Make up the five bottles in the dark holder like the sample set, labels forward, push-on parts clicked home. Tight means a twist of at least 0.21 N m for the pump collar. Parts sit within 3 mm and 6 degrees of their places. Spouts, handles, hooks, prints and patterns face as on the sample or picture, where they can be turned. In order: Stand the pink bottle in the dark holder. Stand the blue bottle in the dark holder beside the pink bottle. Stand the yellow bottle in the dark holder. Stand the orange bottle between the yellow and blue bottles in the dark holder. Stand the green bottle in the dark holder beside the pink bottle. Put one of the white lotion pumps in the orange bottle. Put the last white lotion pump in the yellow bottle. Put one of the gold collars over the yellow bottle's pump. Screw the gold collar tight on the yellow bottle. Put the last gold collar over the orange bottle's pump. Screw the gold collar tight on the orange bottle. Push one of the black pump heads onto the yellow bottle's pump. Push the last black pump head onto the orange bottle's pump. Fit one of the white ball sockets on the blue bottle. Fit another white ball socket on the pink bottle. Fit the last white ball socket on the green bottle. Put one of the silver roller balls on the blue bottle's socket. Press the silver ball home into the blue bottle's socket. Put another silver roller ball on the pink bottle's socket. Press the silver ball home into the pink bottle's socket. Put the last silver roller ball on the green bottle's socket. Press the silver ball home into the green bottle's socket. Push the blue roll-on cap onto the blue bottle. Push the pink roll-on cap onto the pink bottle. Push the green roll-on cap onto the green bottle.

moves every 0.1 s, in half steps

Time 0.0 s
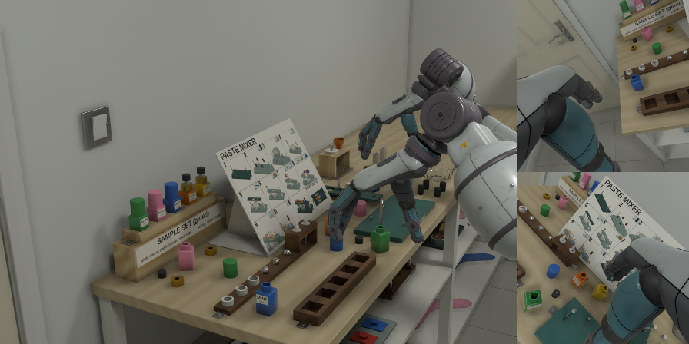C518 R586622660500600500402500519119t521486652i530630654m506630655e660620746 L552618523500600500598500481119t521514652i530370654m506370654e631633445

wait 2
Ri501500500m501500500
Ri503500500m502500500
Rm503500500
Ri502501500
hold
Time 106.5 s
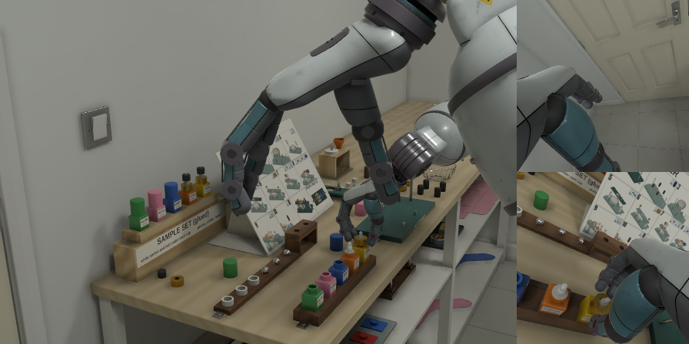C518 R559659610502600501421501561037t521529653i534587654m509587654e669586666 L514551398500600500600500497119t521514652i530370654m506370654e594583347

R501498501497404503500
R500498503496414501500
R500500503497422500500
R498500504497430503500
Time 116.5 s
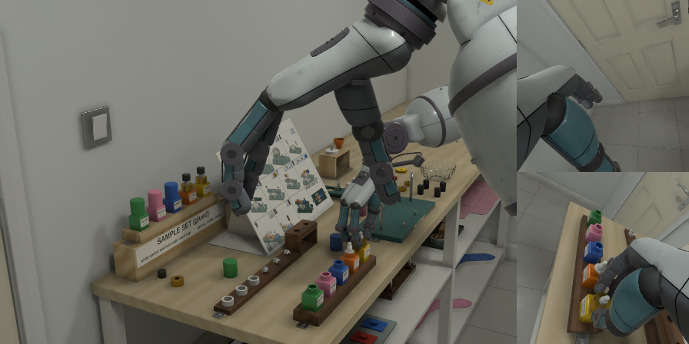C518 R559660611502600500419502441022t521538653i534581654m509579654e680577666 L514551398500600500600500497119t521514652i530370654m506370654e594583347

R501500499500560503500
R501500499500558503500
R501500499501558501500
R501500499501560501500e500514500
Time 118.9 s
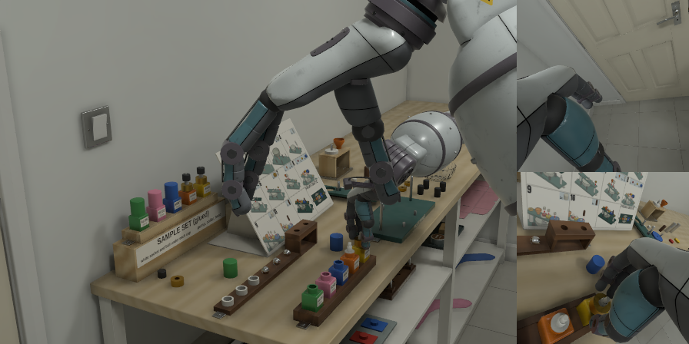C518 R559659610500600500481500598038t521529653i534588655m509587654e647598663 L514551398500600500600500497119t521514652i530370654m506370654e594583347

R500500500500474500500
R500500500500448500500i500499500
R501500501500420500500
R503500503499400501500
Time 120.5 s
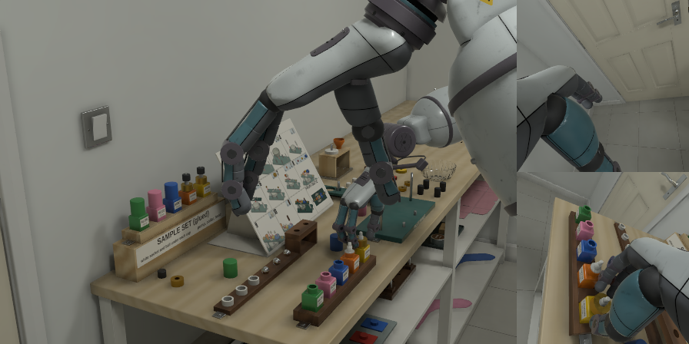C518 R559660611501600501418501443037t521529653i534587655m509587654e681576665 L514551398500600500600500497119t521514652i530370654m506370654e594583347

R499500499499434499500
R499500499499426499500
R497500500499418499500
R497500500499406499500
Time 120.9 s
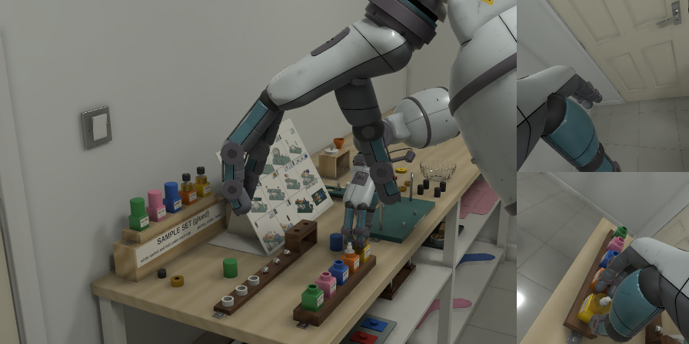C518 R559659611500600500456500410037t521529653i534587655m509587654e672583666 L514551398500600500600500497119t521514652i530370654m506370654e594583347

R499502499500394497500t500502500i500498500m500498500
R499502499500390497500t500504500i500495500m500495500
R499502499500396497500t500504500i500495500e392556482
R497500500503418497500t500504500i500495500m500495500
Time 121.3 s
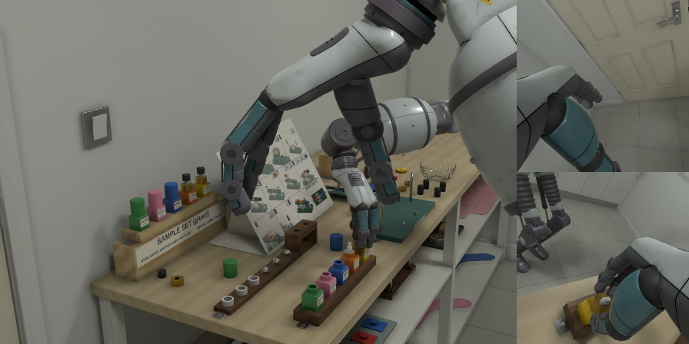C518 R559660611499600499528499404030t521533653i534583655m509583654e653595664 L514551398500600500600500497119t521514652i530370654m506370654e594583347

R497496500503444497500t500504500i500495500m500495500
R503500500503472497500i500495500m500495500
R501500501503496497500t500498500i500500499m500495500
R501500501501522499500t501505499i499497499m500498499
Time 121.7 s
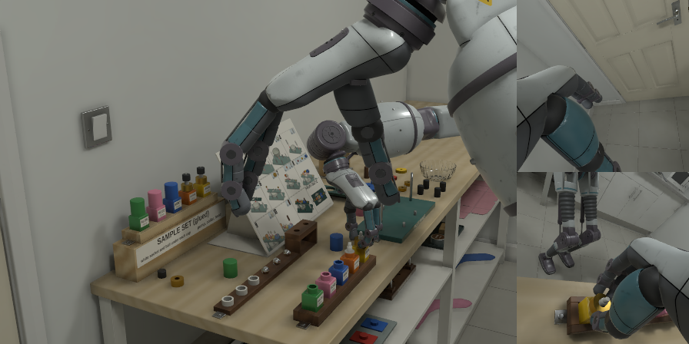C518 R559659611500600500551500414025t521533653i534580655m509578655e646598663 L514551398500600500600500497119t521514652i530370654m506370654e594583347

R501500501501546499500t501515496i499493498m500495497
R501500501500574500500t502523493i498489497m500493496
R501500501500596500500t503523493i498488497m500491496
R503498503499608501500
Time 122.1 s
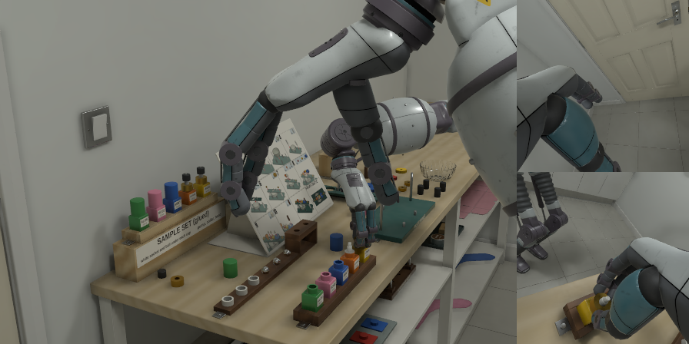C518 R558660611501600501507501400022t520537652i534579655m509578654e658592665 L514551398500600500600500497119t521514652i530370654m506370654e594583347

R504498502500610503500m499490496
R504500502500600503500
R503500500498590504500i498488496
R501500501498580504500e561458496
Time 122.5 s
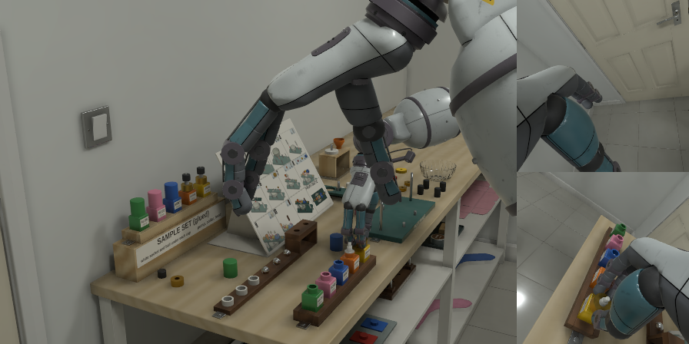C518 R559660611502600501447502415022t520537652i534579655m508578654e675580666 L514551398500600500600500497119t521514652i530370654m506370654e594583347

R501500501500570503500
R501500501500564503500
R503500500499560501500
R501500499499560501500
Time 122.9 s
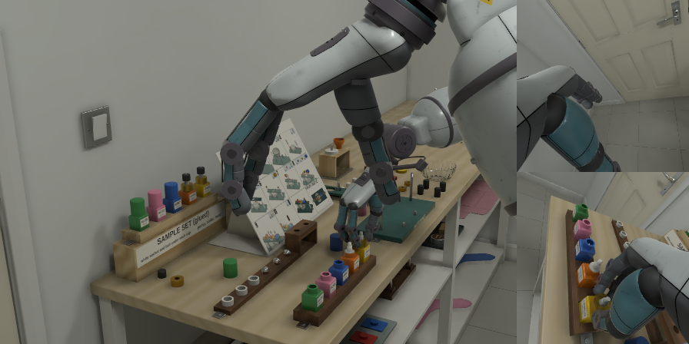C518 R559660611501600500413501450021t520536653i534579655m508578654e682575665 L514551398500600500600500497119t521514652i530370654m506370654e594583347

R501500499501560501500
R501500499501560501500e506506500
R500500500501560501500
R500500500501566501500
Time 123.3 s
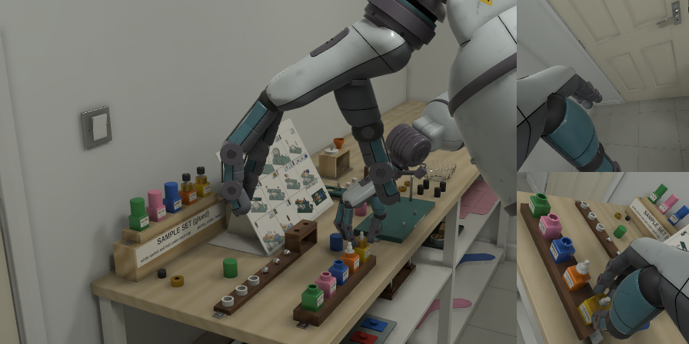C518 R559660611501600499400501495021t520536653i534579655m508578654e683575665 L514551398500600500600500497119t521514652i530370654m506370654e594583347

R500500500501574501500
R500498500501582501500
R499500499501594499500
R499500499501604499500
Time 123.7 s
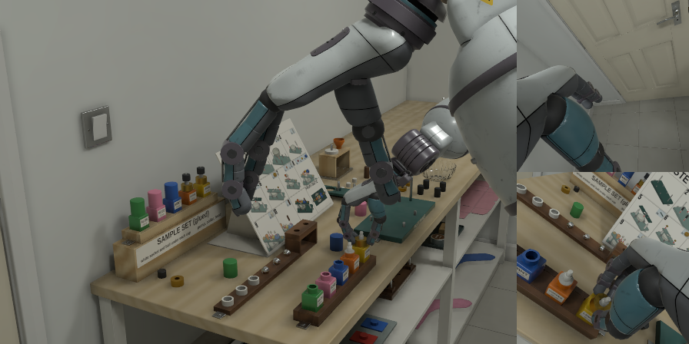C518 R559660611500600498413501549021t520536653i534579655m508578654e674581666 L514551398500600500600500497119t521514652i530370654m506370654e594583347

R499500499503610500500
R499500499504608499500e371580485
R500500497503588497500
R499498499503562497500
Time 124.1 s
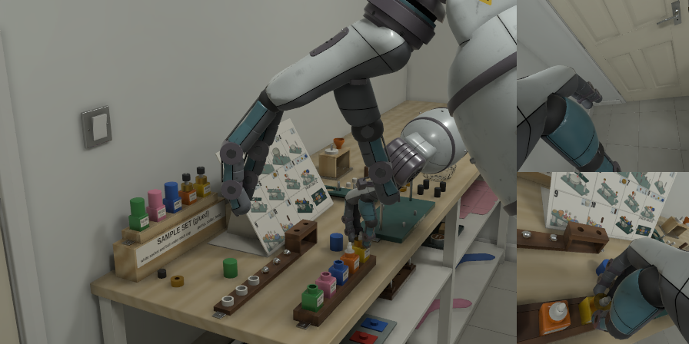C518 R559660610499600498466501594021t520536652i534578654m508578654e653595664 L514551398500600500600500498119t521514652i530370654m506370654e594583347

R501498499503534497500
Rt506522494
hold
hold
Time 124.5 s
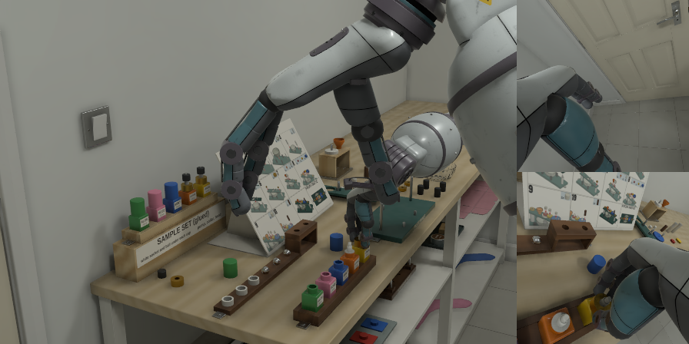C518 R559660610500600500480500598021t519537653i534578654m508578654e647599663 L514551398500600500600500497119t521514652i530370654m506370654e594583347

Rt506517495i498491497m500492497
Rt502507499i499497499m500497499
Rt500499500i500501500m499500500
Rm500501500
R500500500
Rt500500499i500501500m500501500
Rt500498500i500502500m500502500
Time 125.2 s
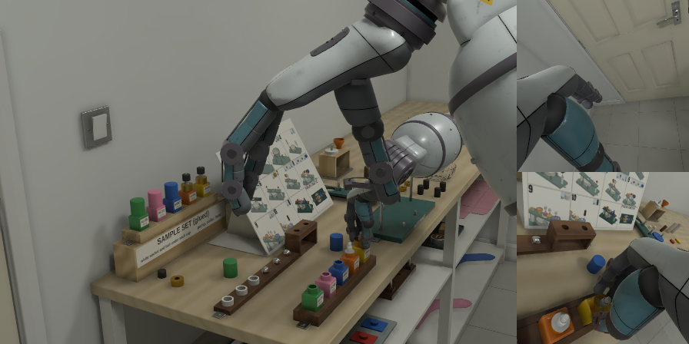C518 R559660610500600500480500598026t519534653i534580655m508580655e647599663 L514551398500600500600500497119t521514652i530370654m506370654e594583347

Rt501494500i500507500m500507500
Rt502494501i499507500
Rt502497501i499504500m501504500
R500500500500498500500
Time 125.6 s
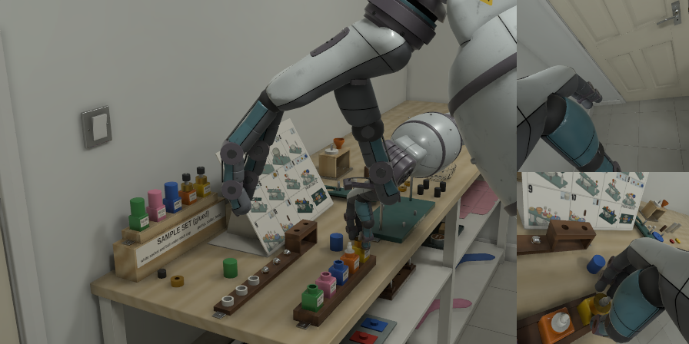C518 R559660610500600500480500598038t520529653i534587655m509587655e647599663 L514551398500600500600500497119t521514652i530370654m506370654e594583347

R500500500500480500500
R501500501500456500500
R503500503500426500500
R503498503500402500500
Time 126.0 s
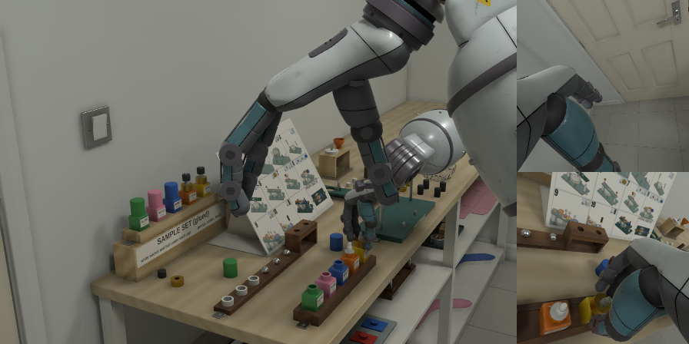C518 R559660610501600500461500592038t521529654i533587655m509587655e655594665 L514551398500600500600500497119t521514652i530370654m506370654e594583347

R503498503499392501500
R501498501497390503500
R501498501497404503500e599440499
R500496503497426503500t501503500m500499500
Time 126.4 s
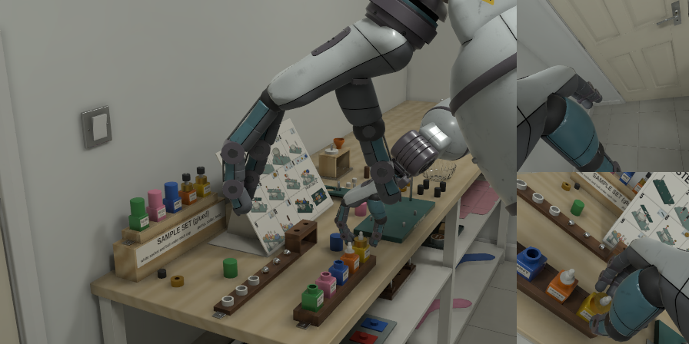C518 R559660610502600501409501541038t521529654i533587655m509587655e677580666 L514551398500600500600500497119t521514652i530370654m506370654e594583347

R499498501497456503500t501506500i500496500m500496500
R498500504497480503500t500507500i500495500m500495500
R499500501t500506500i500495500m500495500
Rt500501500i500495500m500495500
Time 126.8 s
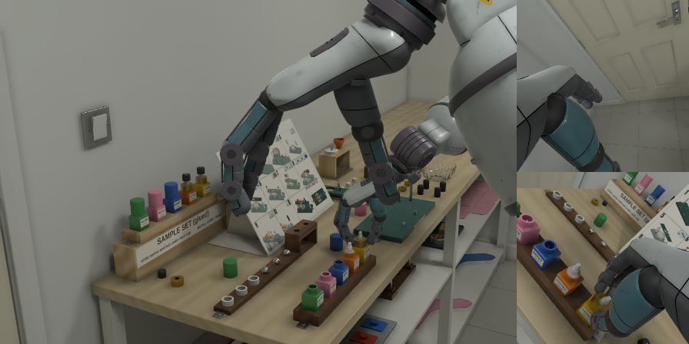C518 R559660611500600500401500515027t521535654i533583655m509582655e682578666 L514551398500600500600500497119t521514652i530370654m506370654e595582347

Ri500494500m500495500
Rt501507498i500498499m500498499
Rt501518495i499496498m499496497
Rt502526492i499492497m499492496
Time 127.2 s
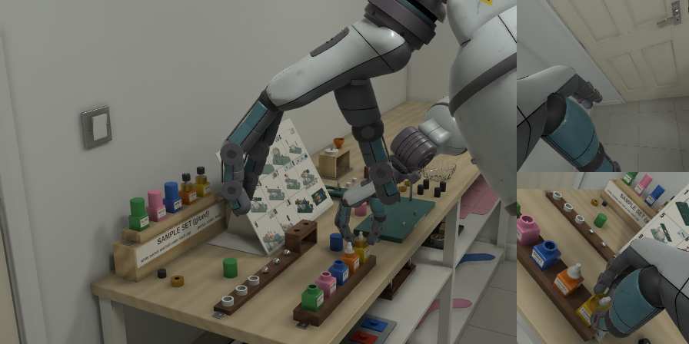C518 R559660611500600500401500515024t521537653i534581655m509580654e682578666 L514551398500600500600500497119t521514652i530370654m506370654e595582347

R500500500500512500500i499489497m499490496
R500498500500530500500t503522493
R501498499500546500500i498488497
R500500500501556499500m500489496
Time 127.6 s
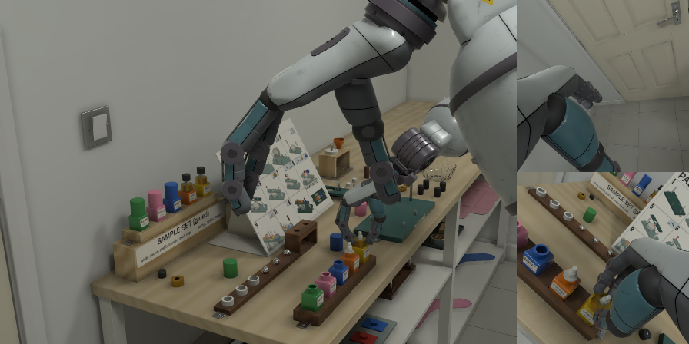C518 R559660611500600499405500532021t518539652i534580654m509581654e679579666 L514551398500600500600500497119t521514652i530370654m506370654e595582347

R499500499501560499500t507521494
R500500500501560499500
R500500500501560499500
R500500500501560499500t509522493i498492497m499487495
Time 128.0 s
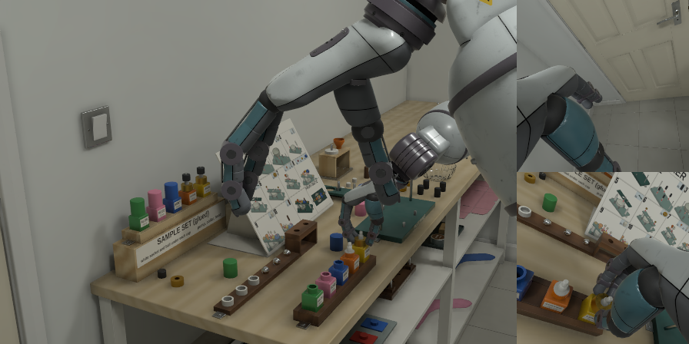C518 R559660610500600499423501564021t516538653i534578654m509582655e668586666 L514551398500600500600500497119t521514652i530370654m506370654e594582347

R500502500501558499500
R500502500501552499500t513522493i497491497
R500500500501536499500
R497500500501518499500i497488496m500492497
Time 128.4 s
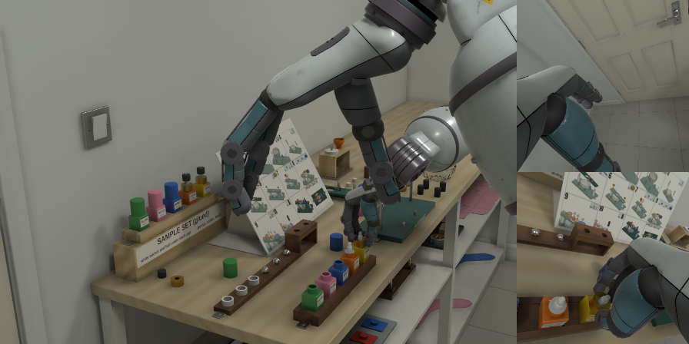C518 R559660610500600499454501589020t516539652i535581654m509578653e657593665 L514551398500600500600500497119t521514652i530370654m506370654e595582347

hold
Rt514522493
Rt512521494i497488497
Rt505510498i499494499m500497499
Rt499500500i500499500m499500500
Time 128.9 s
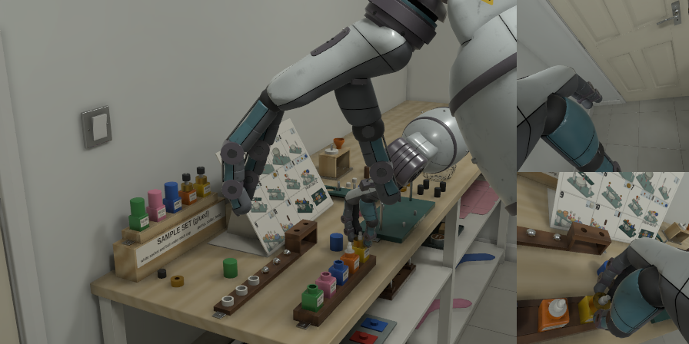C518 R559660610500600500456500590022t518538653i534581655m509578654e655594665 L514551398500600500600500497119t521514652i530370654m506370654e595582347

Ri500500499m500501500
Rt499500500i500501500
R500500500t500500499i500501500m500501500
Rt500499500i500502500m500502500
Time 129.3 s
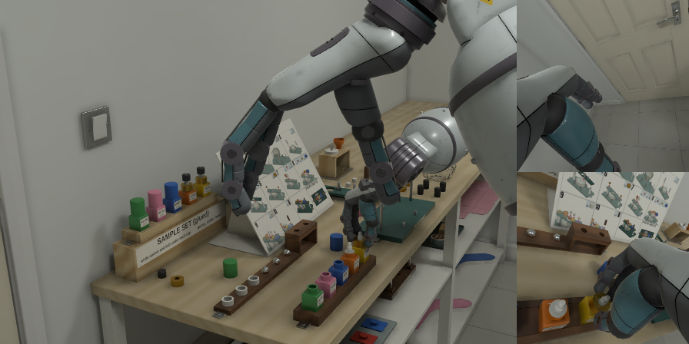C518 R559660610500600500456500590025t516536653i535583655m509580654e655594665 L514551398500600500600500497119t521514652i530370654m506370654e595582347

Rt501495500i500505500m500506500
Rt504492500i499506500m500507500
Rt504494500i499504500
Ri499501500
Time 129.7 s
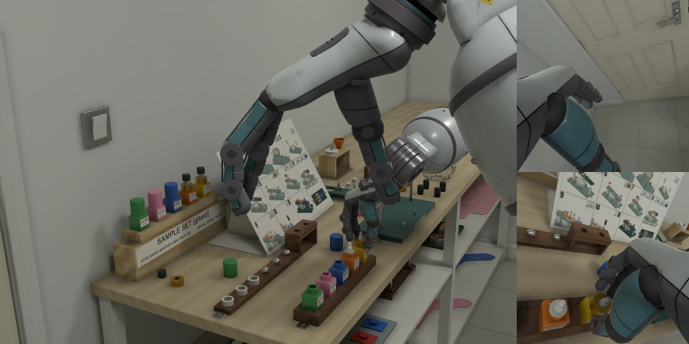C518 R559660610500600500456500590038t520529653i534589654m509587654e655594665 L514551398500600500600500497119t521514652i530370654m506370654e595582347

Rt502499500i500499500
hold
R500488500i500499500
R497472500500498500500
R482452498500494500500
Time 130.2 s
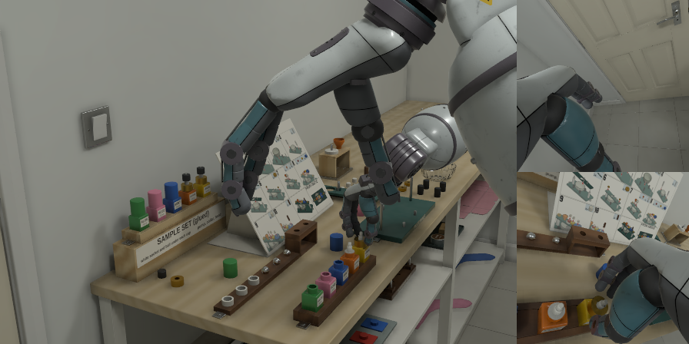C518 R559656610500600500455500589038t521529653i534587654m509587654e655593665 L514551398500600500600500497119t521514652i530370654m506370654e595582347

R459438494500486500500t500499500i500501500m500502500
R430444488500476500500t500498500i500502500
R402464484500466500500
R388488483500460500500e437518484
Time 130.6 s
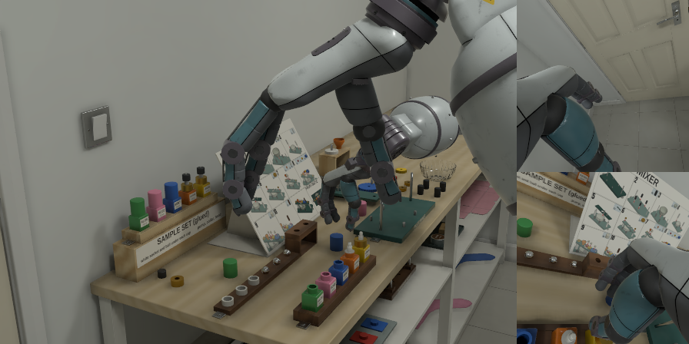C518 R543647608501600500439501579042t521527653i534589654m509589654e648595663 L514551398500600500600500498119t521514652i530370654m506370654e595582347

R382502483501458501500i500501500
R383514481500458503500
R385520483500460503500
R386524484500460503500m500501501
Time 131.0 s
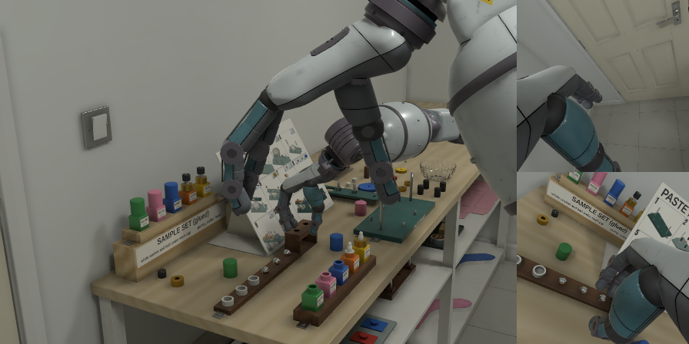C518 R522649605501600500421501561042t521527653i534590654m509589654e635600659 L514551398500600500600500497119t521514652i530370654m506370654e594583347

R385526483500460503500e438522473
R385526483500460503500e439520471
R383524481500460503500e436520468
R385526483500458503500e435524464
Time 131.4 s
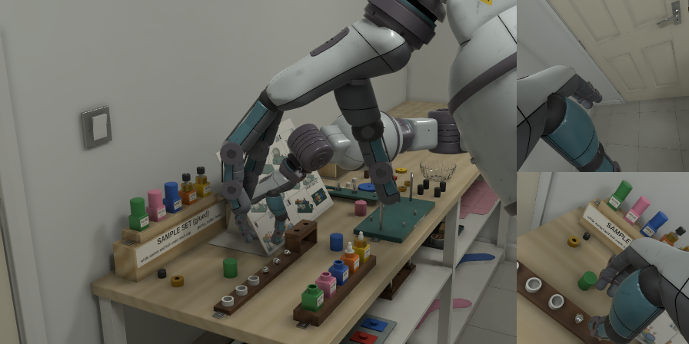C518 R499653601502600500407501537043t521527653i534590654m509590655e621605653 L514551398500600500600500497119t521514652i530370654m506370654e594583347

R385526483500458503500e431522460
R385526483498460504500e430520455
R386526481498460504500
R385528483500460503500
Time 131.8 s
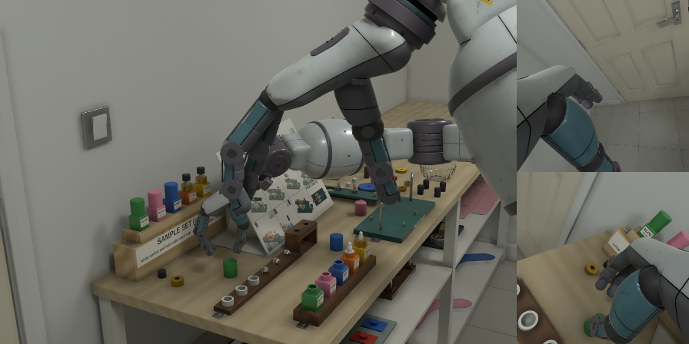C518 R473659597501600500400501505043t521527653i534590654m509590655e606609644 L514551398500600500600500497119t521514652i530370654m506370654e594583347

R385530483500460503500
R393532483500464503500
R406532485500468503500e426510427
R428530489500476503500
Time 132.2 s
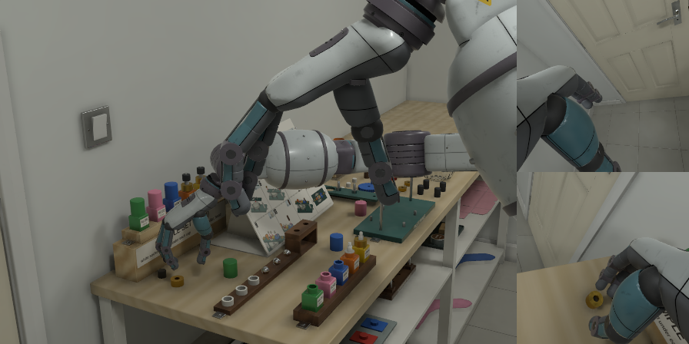C518 R452665594501600500402501480043t521527653i534590654m509590655e589612629 L514551398500600500600500497119t521514652i530370654m506370654e594583347

R454528493500484503500
R476522497501492501500
R492512500501496501500
hold
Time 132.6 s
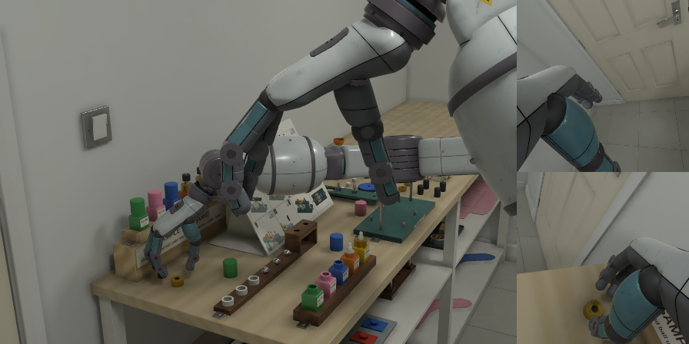C518 R447668594501600500403501475043t521527653i534590654m509590655e583613622 L514551398500600500600500497119t521514652i530370654m506370654e594583347

hold
R500502500
R500514500
R500524500
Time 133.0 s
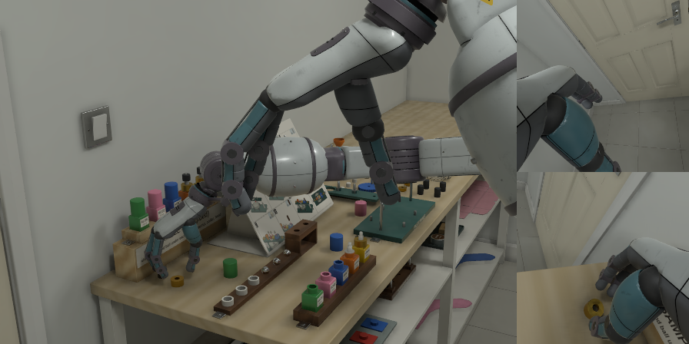C518 R447669594500600500403500475043t521527653i534590654m509590655e583614622 L514551398500600500600500497119t521514652i530370654m506370654e594583347

R500530500500502500500
R499526501t500501501i500499500m500498500
R500522500t500504501i500495500m500494500
R500514500
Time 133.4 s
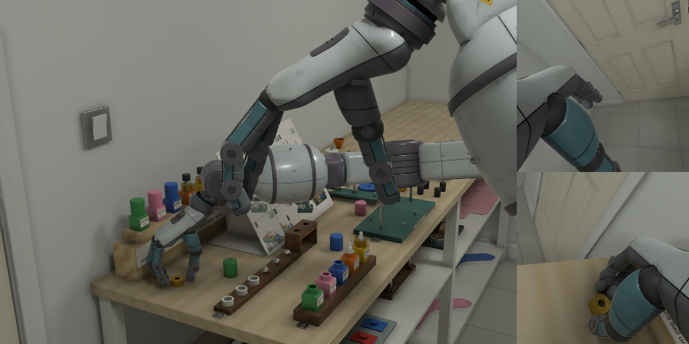C518 R447675594501600500403501475037t521529654i534587655m509586655e584616621 L514551398500600500600500497119t521514652i530370654m506370654e594583347

R500508497t500505500i500495500m500494500
Rt500505500i500495500m500494500
Rt500505500i500495500m500494500
Rt500505500i500495500m500494500
